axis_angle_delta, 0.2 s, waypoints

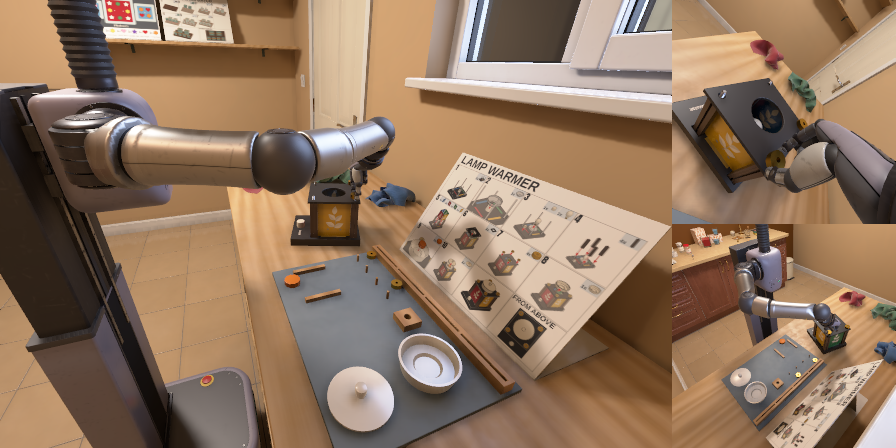R 557 -32 152, -4 0 -100, 20 98 -1, 9, tips 11 24 104, 13 54 105, 5 38 53, -9 36 47. Base. Camera 232 -715 458, 33 82 -47, 93 -36 2

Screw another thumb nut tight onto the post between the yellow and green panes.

position: 0.0 -0.1 -0.1; rotation: 0.01 0.00 -1.00 6.9; gripper: 0.0; thumb: 0.2 2.0 -0.7; index: 0.4 -1.9 -0.7; middle: 0.0 0.0 0.0; ring: 0.0 0.0 0.0
base: 0.0 0.0 0.0
